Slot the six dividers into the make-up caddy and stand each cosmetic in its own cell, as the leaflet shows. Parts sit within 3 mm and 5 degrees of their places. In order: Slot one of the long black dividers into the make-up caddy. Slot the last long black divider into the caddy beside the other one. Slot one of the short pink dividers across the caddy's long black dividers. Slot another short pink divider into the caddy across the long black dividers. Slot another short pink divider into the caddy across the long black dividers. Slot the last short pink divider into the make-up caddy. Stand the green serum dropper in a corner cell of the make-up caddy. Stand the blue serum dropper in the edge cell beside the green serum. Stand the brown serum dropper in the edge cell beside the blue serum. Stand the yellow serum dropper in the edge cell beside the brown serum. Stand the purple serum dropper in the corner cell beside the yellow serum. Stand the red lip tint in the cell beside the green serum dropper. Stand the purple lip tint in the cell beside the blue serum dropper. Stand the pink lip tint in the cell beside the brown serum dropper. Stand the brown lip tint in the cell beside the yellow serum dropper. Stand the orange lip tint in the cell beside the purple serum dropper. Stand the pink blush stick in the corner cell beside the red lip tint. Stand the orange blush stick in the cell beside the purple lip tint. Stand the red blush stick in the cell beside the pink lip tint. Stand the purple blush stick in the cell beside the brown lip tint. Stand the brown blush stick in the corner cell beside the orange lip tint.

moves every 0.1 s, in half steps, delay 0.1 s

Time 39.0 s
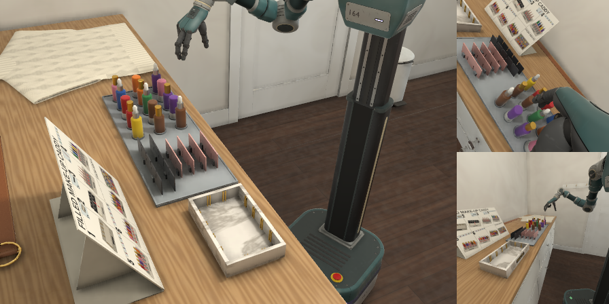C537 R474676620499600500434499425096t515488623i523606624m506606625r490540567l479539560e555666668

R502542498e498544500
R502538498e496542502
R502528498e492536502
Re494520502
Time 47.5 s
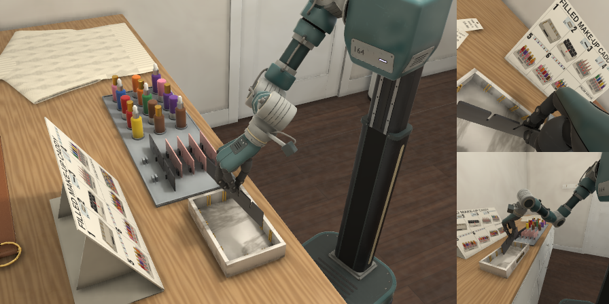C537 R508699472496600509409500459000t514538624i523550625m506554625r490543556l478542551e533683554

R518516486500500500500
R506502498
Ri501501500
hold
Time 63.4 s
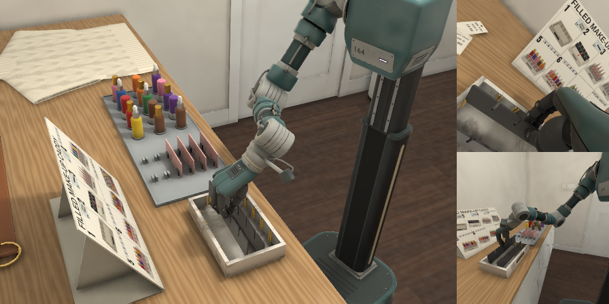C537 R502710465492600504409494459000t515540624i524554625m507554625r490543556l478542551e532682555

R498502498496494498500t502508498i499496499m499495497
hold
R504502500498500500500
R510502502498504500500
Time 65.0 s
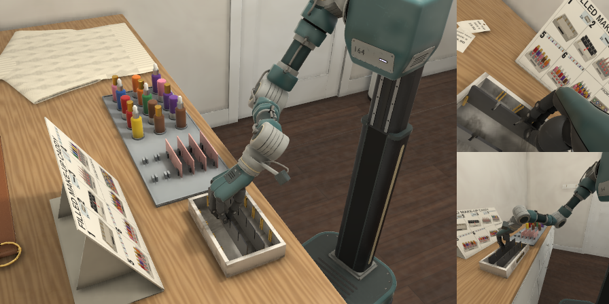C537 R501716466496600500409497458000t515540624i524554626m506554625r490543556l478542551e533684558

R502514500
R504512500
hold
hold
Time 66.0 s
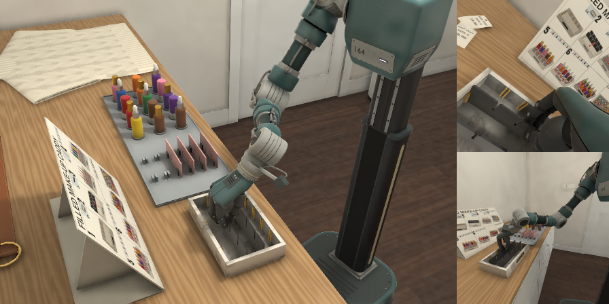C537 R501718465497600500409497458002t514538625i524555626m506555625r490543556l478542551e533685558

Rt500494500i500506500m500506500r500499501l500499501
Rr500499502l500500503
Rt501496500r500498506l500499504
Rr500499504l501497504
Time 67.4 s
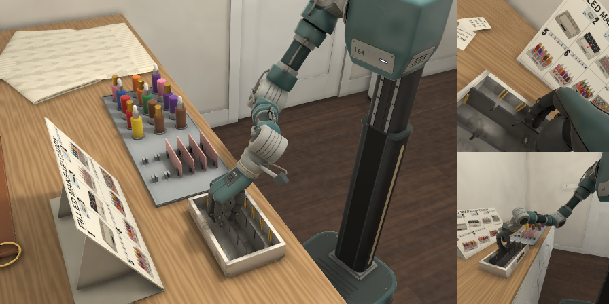C537 R501713466496600500409497458014t515532625i524561626m506561625r490540566l478539560e531684559

R451478591500500498500
R442490605
R442496605e472492598
R442498603500502498500e474486598
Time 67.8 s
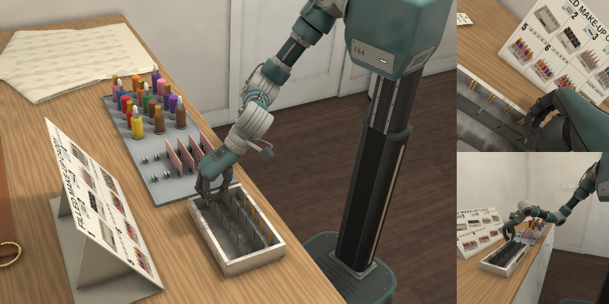C537 R491708485497600500409497458014t515532625i524561626m506561625r490540566l478539560e525683577

R444500601e478482598
R444500603
R442498605500500498500
R442498605
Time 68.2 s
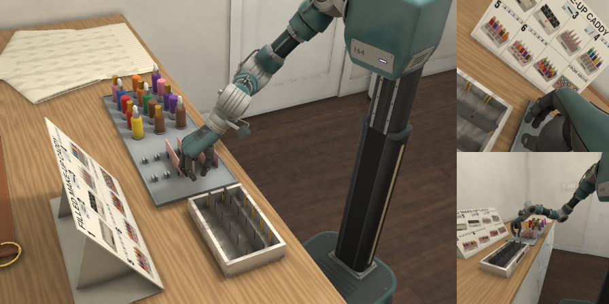C537 R479708505498600499409498458014t515532625i524561626m506561625r490540566l478539560e522679597

R442498603500500498500
R444498603
R448502595500502498500
R457510579
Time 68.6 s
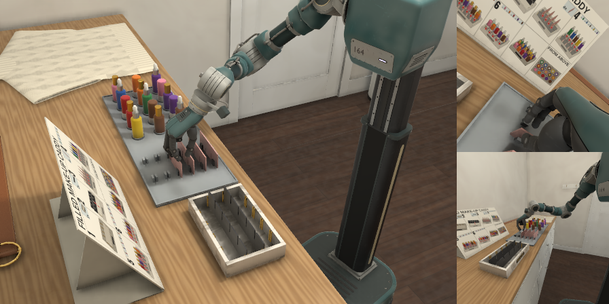C537 R467708527499600499409499458014t515532625i524561626m506561625r490540566l478539560e522672615

R471512552
R488506524
hold
hold
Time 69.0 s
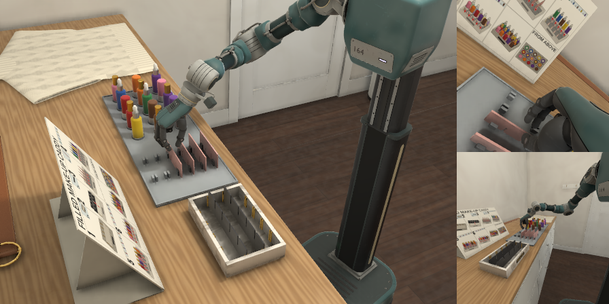C537 R462710536500600499409500459014t515532625i524561626m506561625r490540566l478539560e522669620

R504512500502500500500
R504526500
R504534498
R504532498t500504500i500496500m500498500
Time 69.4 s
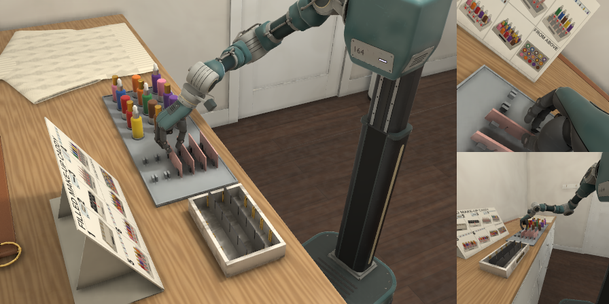C537 R462713536500600500409500459014t515532625i524561626m506561625r490540566l478539560e523671619

R504524498t500506500i500494500m500495500
R504512500t500506499i500494499
R502504500t500506499i500493499m500495500
Rt500505500i500494500m500495500
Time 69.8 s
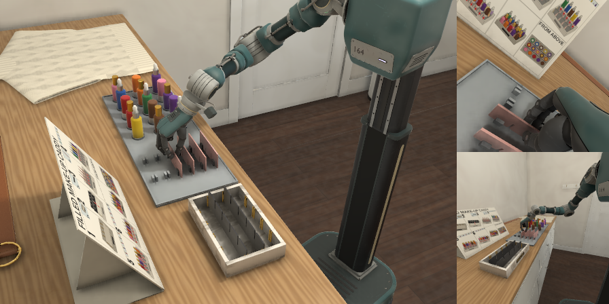C537 R462717536500600500409500459003t515538624i524555625m506557625r490540566l478539560e524672619

Rt499500500i500499500m500495500
Rt500501499i499498499m500500499
Rt501507497i499497498m500499498r500500499l501500499
R504486500t501512496i499495498m500498498r500500497l501500497
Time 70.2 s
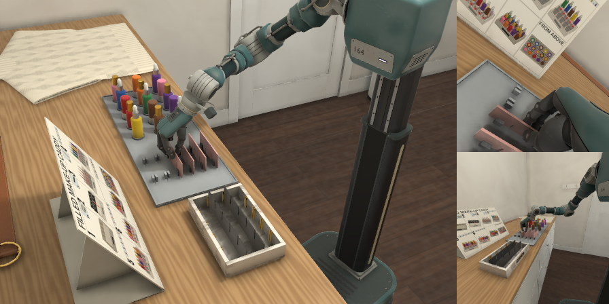C537 R462718536500600500409500459001t515538624i524553626m506554625r490540566l478539560e524672619

R504462500t501510497e486482508
R504434498500496502500m500497499r500500497l501500497
R506414494500488500500t501507498r500500497l501500497
R514414482500480500500
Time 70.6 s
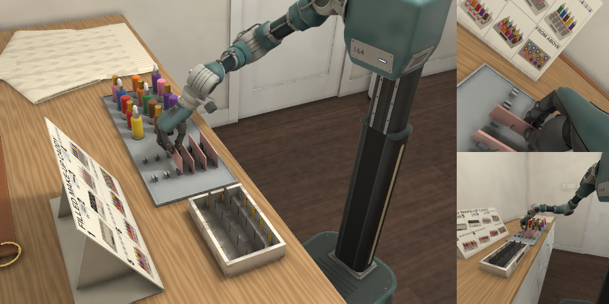C537 R463709535500600500410500457000t515540624i524553626m506555625r490540563l479539556e521667620

R527436464500470502500m499496498r500500497l500500498
R537464453502462502500r500500497l500500498
R541480449502460502500
R541488451500460502500r500501498l500501498
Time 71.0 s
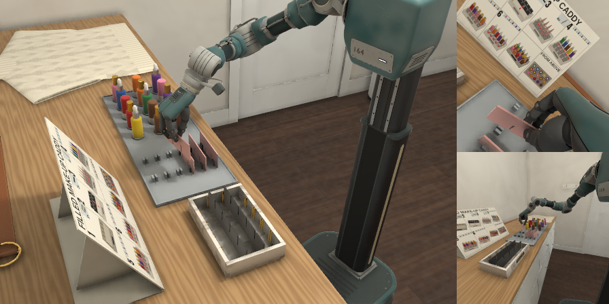C537 R468698528499600501421499439000t515540624i524553626m506554625r490540559l479539553e517664618

R539494455500460502500
R537496457500460502500
R535498457500460502500r499501499l500501499
R535500459500460500500
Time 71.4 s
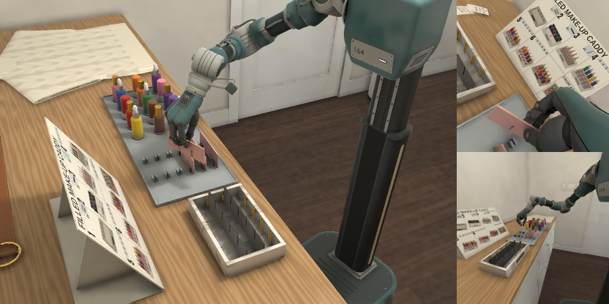C537 R475697519497600501441499419000t515540624i524553626m506554625r490541558l479540552e515665615

R535500459500460502500
R535500461500460502500m500497499r500501499l500501499
R535498459500460502500
R535498459500460502500
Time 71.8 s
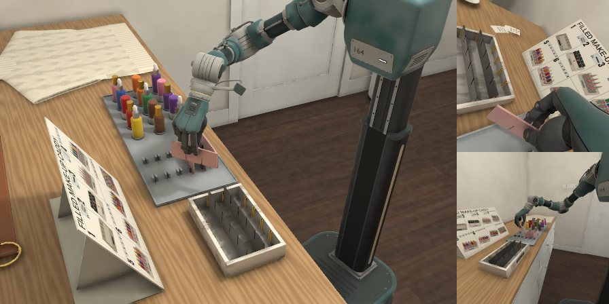C537 R481697511495600500466499406000t515540624i524553626m506555625r490542556l478542551e513665610

R535500459500462502500
R535498459500462502500
R537498459500460502500
R537498457500460502500
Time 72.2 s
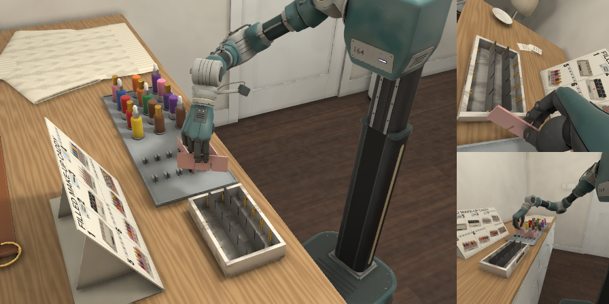C537 R487697502494600499493499400000t515540624i524553626m506555625r490542556l478542551e510665603

R539498455500460502500
R541500453500460502500
R543502449500460502500
R541510451500462502500
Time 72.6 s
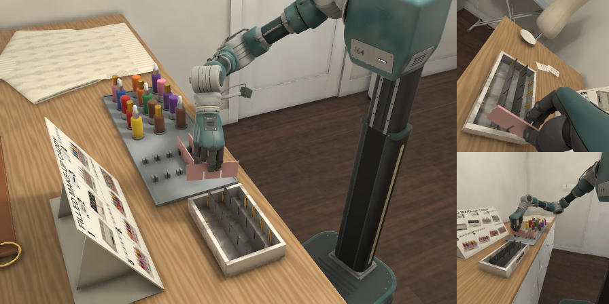C537 R495697493493600497521499402000t515540624i524553626m506555625r490542556l478542551e509666593

R537522455500466502500
R529524468500476500500
R516514484500488500500
hold
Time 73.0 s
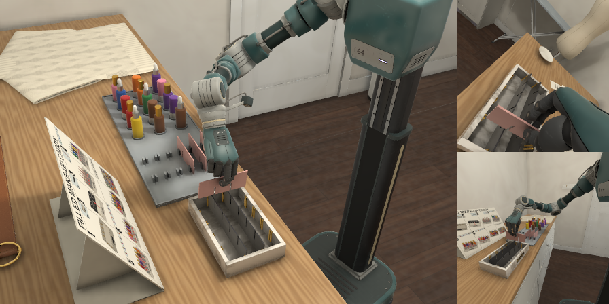C537 R501701485493600496541499409000t515540624i524553626m506555625r490542556l478542551e509668585

hold
hold
R500506500492506500500
R500514500486512502500
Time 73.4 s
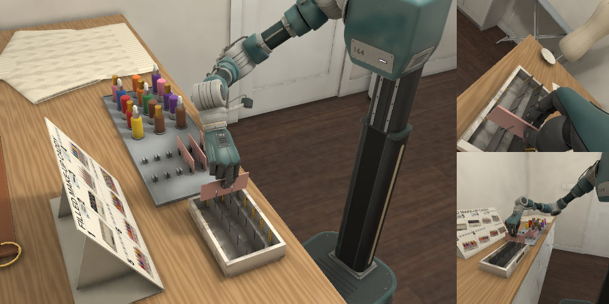C537 R501701485493600496541499409000t515540624i524553626m506555625r490542556l478542551e509668586

R502520502488508502500
R502518500494498500500
R500516498500492500500
R502516498
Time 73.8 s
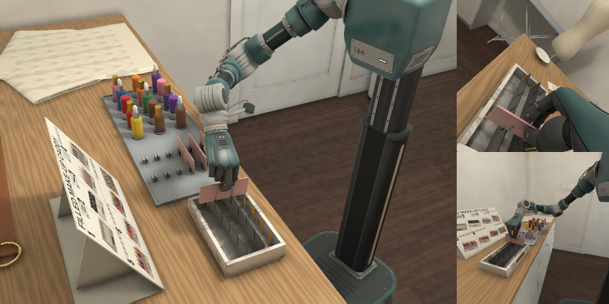C537 R500705484493599489539493408000t515540624i524553626m506555625r490542556l478542551e511670588

R504510500500500500500
R504506500500506500500
R504504500500512500500
R504502500500516500500
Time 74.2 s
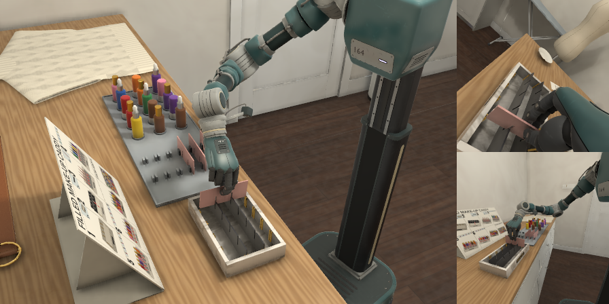C537 R500707484493599490538493408000t515540624i524553626m506555625r490542556l478542551e512671588

R502502500500508502500
R502500500500498502500
R502502500500488500500
R502502500500484500500
